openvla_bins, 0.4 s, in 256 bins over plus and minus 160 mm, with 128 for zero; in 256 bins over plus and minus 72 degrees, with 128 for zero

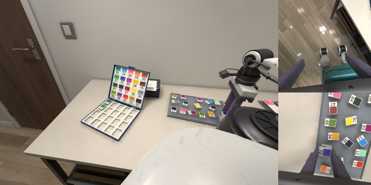R 404 96 576, 0 82 58, 29 -55 78, 37. L -236 154 53, 0 82 57, 57 -47 67, 128. Base. Head -55 35. Camera 474, 0 -82 -57

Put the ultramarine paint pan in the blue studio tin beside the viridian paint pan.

42 119 136 128 131 130 64 128 128 128 128 128 128 255 128 128 128 128 128
